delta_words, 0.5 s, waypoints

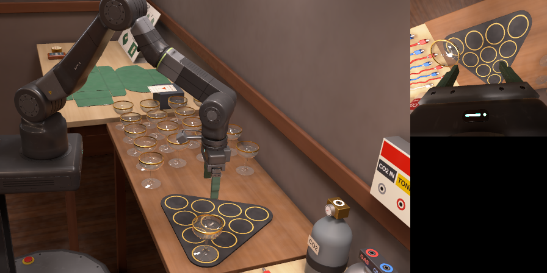R 59 739 1164, 0 100 0, -17 0 99, 96. Base. Camera 908, 3 45 89, 100 -6 0

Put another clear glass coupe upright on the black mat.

R right 12 up 2 away 197 tipaway 0
